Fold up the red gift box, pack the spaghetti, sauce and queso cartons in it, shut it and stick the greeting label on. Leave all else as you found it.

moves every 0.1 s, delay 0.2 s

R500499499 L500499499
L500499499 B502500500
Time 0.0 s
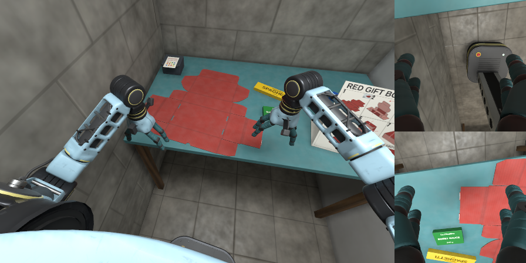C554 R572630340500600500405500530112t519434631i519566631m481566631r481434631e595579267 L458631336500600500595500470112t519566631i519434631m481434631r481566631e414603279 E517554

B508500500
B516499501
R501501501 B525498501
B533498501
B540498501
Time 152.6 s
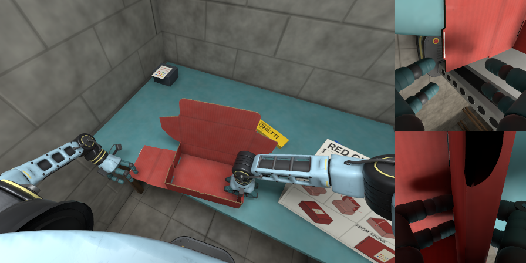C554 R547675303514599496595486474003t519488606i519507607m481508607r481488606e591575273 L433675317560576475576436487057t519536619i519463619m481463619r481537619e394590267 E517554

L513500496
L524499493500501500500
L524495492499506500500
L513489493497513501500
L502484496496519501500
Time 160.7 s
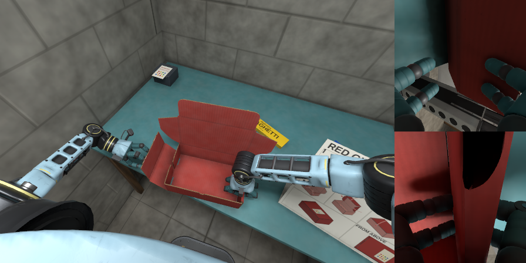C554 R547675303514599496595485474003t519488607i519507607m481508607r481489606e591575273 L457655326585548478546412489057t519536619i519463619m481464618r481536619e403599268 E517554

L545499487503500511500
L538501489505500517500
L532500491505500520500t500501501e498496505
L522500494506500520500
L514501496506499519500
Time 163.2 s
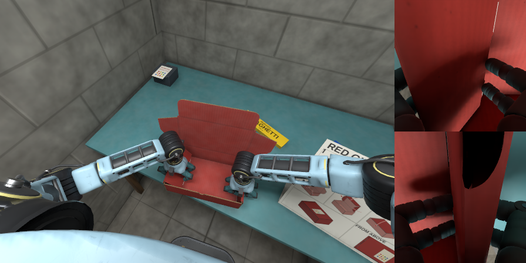C554 R546675303514599496595485474003t519487607i519507607m481508607r481489606e591575273 L483669319500600500597500475057t519536619i519463619m481463619r481537619e418605281 E517554

L487505502i500500499e493499496
L482506503t500497499i500503500m500503500r500496500e490497495
L481506503t500495499i500504501m500502502r500497502
L487506502t500494497i500506498m500502501r500496500
L494507501i500505498m500503499
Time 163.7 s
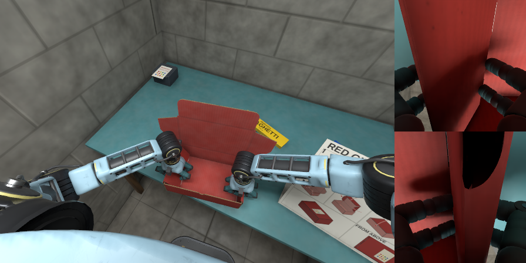C554 R546675303514599496595486474004t519487607i519507607m481508607r481489606e591575273 L480670320500600500597500476054t519536619i519466618m481469615r481532615e416604280 E517554

L499506499m500503499r500494498
L501504499t500497498i500504498m500504498r500493497
Lt500496498i500505497m500505497r500493497
Lt500496498i500505497m500505497r500492497
Lt500495498i500505497m500505497r500492496
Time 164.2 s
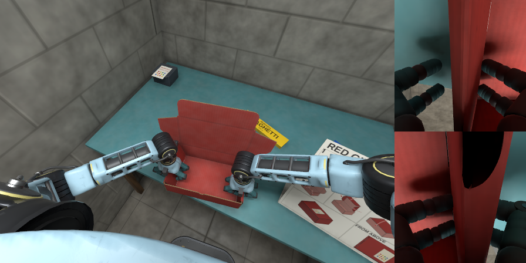C554 R546675303514599496595486474004t519487607i519507607m481508607r481489606e591575273 L477673321500600500597500476042t519530616i519472616m481472616r481529615e415604279 E517554

Lt500495498i500505497m500505497r500491496
Lt500495497i500505497m500505497r500490495
Lt500492494i500507494m500507494r500488492
Lt500493494i500506494m500506494r500488491
Lt500494495i500505494m500505494r500489491
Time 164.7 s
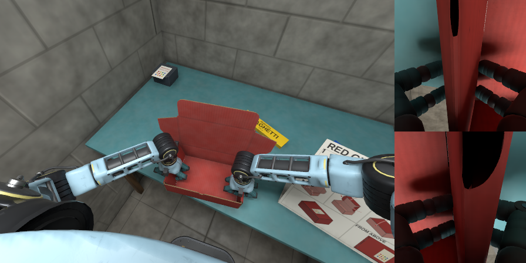C554 R546675303514599496595486474004t519487607i519507607m481508607r481488606e590575273 L478673320500600500597500476029t519525613i519480611m481480611r481525613e415604279 E517554

L498500500t500491496i500508495m500508495r500485492
Lt500491497i500507496m500507496
Li500507496m500507496r500487493
Li500507495m500507495
Li500508494m500508494r500489493
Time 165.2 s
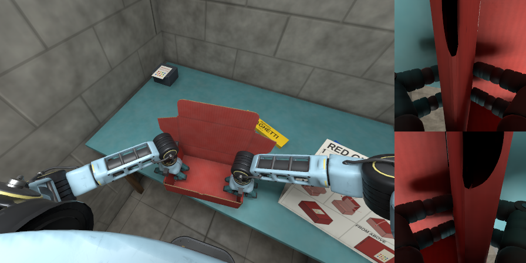C554 R546675303514599496595486474004t519487607i519507607m481508607r481488606e590575273 L478673320499600500597501476016t519518608i519486605m481486605r481518609e415604279 E517554

hold
Li500508493m500509493r500489493
Lt500495498i500509492m500509492r500488493
Lm500509491r500488492
L500501500499500498500i500510491m500510491r500488492
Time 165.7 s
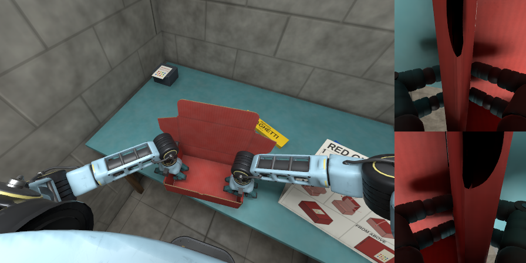C554 R546675303514599496595486474004t519487607i519507607m481508607r481488606e591575273 L477673320499600500597501476013t519517609i519488605m481488605r481517609e415604279 E517554

L500504500499500496500i500510490m500510490
L500506500499500497500t500495497r500487491
L500508499500500499500i500511489m500511489
L500510499500500502500t500496498r500488492
L500511499500501503500t500497499i500510489
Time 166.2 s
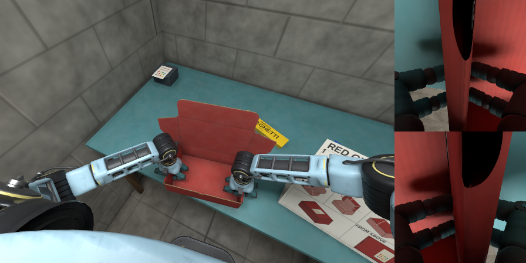C554 R546675303514599496595485474004t519487607i519507607m481508607r481488606e591575273 L477674321500600500597500476011t519516609i519489604m481489604r481515609e415604279 E517554

L500512499500501503500t500494494i500507496m500507496r500489489
L501511499t500495494
Lt500497495r500492491
hold
Li500507495m500507495
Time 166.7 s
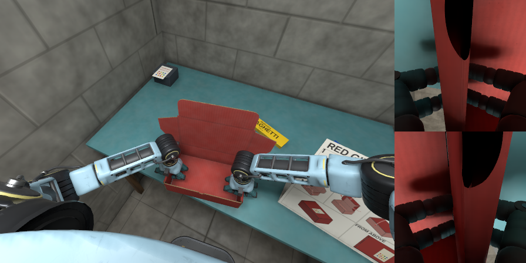C554 R546675304514599496595485474004t519487607i519507607m481508607r481488606e591575274 L477674322496600501597505476005t519511605i519490604m481490604r481510606e417604281 E517554

hold
hold
L501511499500500501500t500498497i500506496m500506496r500493493
L501512499500500503500t500499498i500505497m500505497r500494494
Li500504498m500504498r500495495
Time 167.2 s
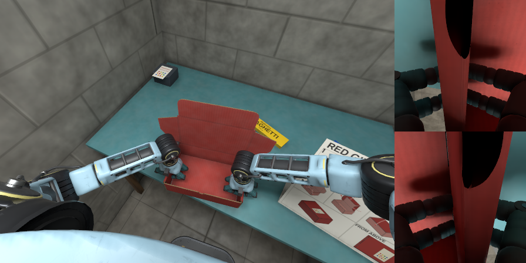C554 R546675304514599496595485474004t519487607i519507607m481508607r481488606e591575274 L477674322496600501597504476005t519511605i519490604m481490604r481510606e417604280 E517554

Lt500500498i500503498r500496495
Li500503499m500503499
Li500502499
Li500502500m500502500r500496496
Lt500499498
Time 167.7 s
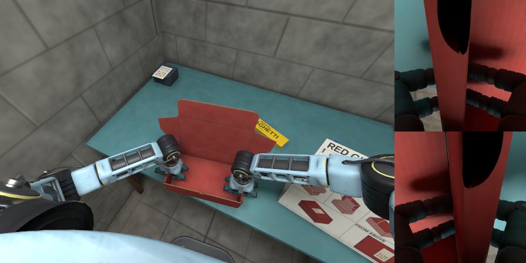C554 R546675304514599496595485474004t519487607i519507607m481508607r481488606e591575274 L477675322493600502597507476006t519513606i519490603m481490603r481511606e418605281 E517554

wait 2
R492502501500504500500t500505497i500489491m500488487r500511493 L494506509499504501500
R482501503500508500500t500504498i500490492m500489489r500510494 L487502520499508501500
R472501505500510501500i500491492r500509495 L480502531499511501500i500502499
R467501508500511501500t500503498i500491492m500489489 L477502535499511500500
R466501508500511500500r500508495 L476502534499511500500t500495498i500506498m500506498r500492495
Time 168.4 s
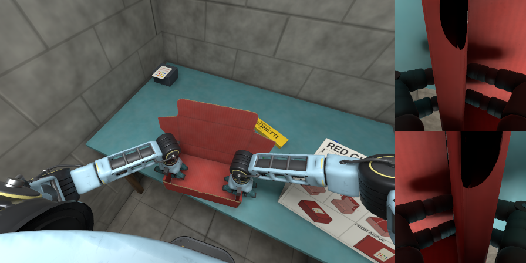C554 R544675304514599496594485471004t519487607i519507607m481508607r481489606e588576275 L475675324493600502596507473007t519513606i519490604m481490604r481511606e416604282 E517554

R465501507500512500500i500492493m500490490 L477502533500511499500
R465501507500512500500 L478502533500512500500
R467501506500511501500 L480502531500511500500m500506497r500492495
R476501505500508501500t500503499r500507496 L485502522500508500500
L492503512
